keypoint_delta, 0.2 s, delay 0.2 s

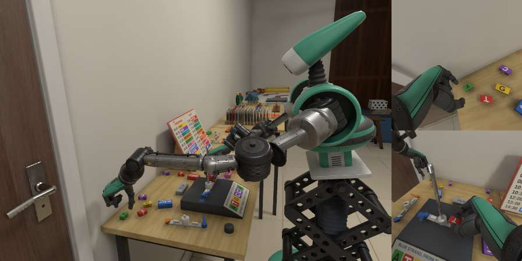R 46 436 947, -17 84 -51, -95 0 33, 5, tips 15 33 125, 15 61 125, 7 45 63, -10 43 56, -22 41 51. L -267 452 768, 5 99 16, 96 0 -26, 24, tips 15 -19 124, 15 -74 126, 7 -43 74, -10 -40 66, -21 -39 60. Base. Camera 519, -1 25 97, 100 4 0

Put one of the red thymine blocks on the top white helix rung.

R498500497497503505506502500t502511497i502489497m500500500r500500500l500500500 L500500500504499499495499501t500500500i500500500m500500500r500500499l499500500 B500500500
